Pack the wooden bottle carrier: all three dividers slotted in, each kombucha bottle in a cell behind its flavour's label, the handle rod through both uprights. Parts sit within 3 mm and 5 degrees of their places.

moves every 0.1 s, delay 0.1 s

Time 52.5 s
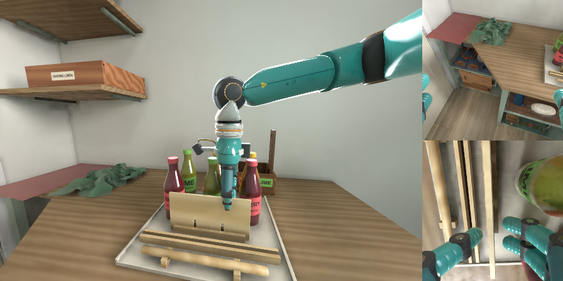C509 R511543328500600500518500598015t500484645i512516647m488516646e583468326 L395477244492555583600503507126t500575645i512426647m488426647e395497142 E461509

Rt500505500i500495500m500495500
Rt500505500i500495500
Ri500495500m500495500
Rt500505500i500495500m500495500
Rt500505500i500495500m500495500
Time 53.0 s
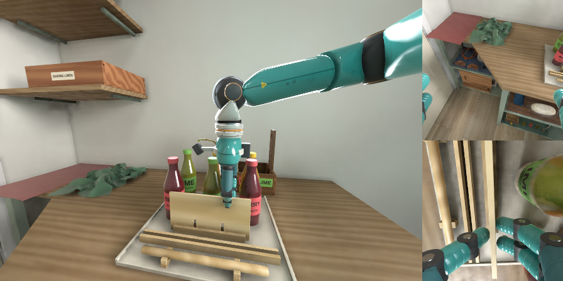C509 R511543328500600500518500598005t500489646i512510647m488510647e583468326 L395477244492555583600503507126t500575645i512426647m488426647e395497142 E461509

R500498500t500499500i500499500m500495500
R500488500t500504498i500496498m500497499
R500475500500501500500t500513494i500490495m500491496
R500466500t500521489i500485493m500487493
R501463501500501500500t500522488i500484492m500486492
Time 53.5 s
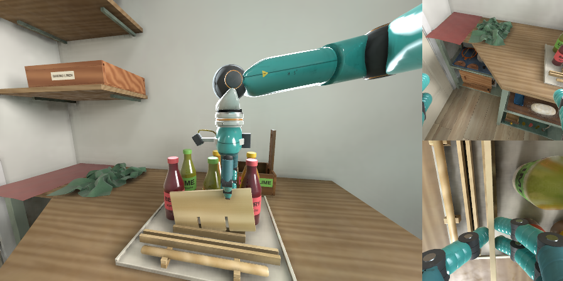C509 R511534329500600500519500598001t500490645i512508647m488508646e585464326 L395477244492555583600503507126t500575645i512426647m488426647e395497142 E461509

R502462502500501500500i500483492m500485492e503481496
R503461504m500485493
R504460506501501500500
R505460507
R507460510500501499500
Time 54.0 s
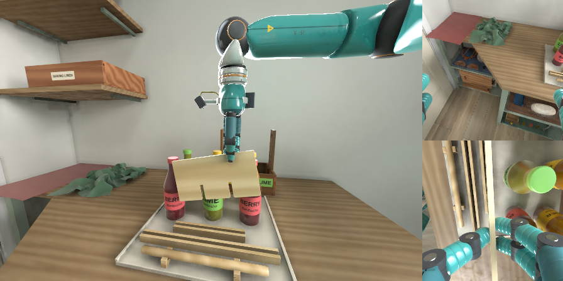C509 R513512331500600501520499598000t500491645i512508646m488508646e587455323 L395477244492555583600503507126t500575645i512426647m488426647e395497142 E461509

R510461513500501499500
R513463517
R516465520
R520468525501499500500
R523473530
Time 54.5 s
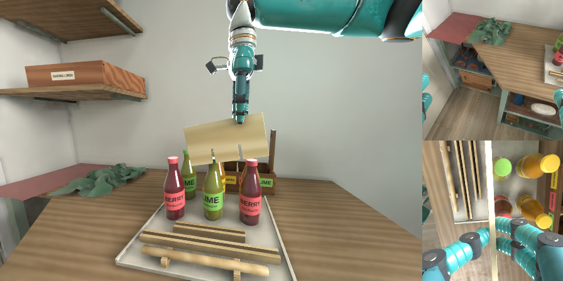C509 R521493341500600502520498598000t500491645i512508646m488508646e591450320 L395477244492555583600503507126t500575645i512426647m488426647e395497142 E461509

R527480534501499499500
R529487537501498499500
R531494539501498500500e509498495
R532501539501499500500e508499496
R532512536502502499500
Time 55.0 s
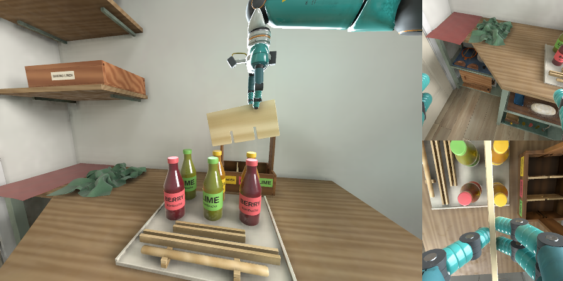C509 R539487363501600503518497598000t500491645i512508646m488508646e595448318 L395477244492556583600503507126t500575645i512426647m488426647e395497142 E461509

R530524530502506499500
R525535518503511500500
R518545507503515500500
R512548500502517499500
R507546499502517499500
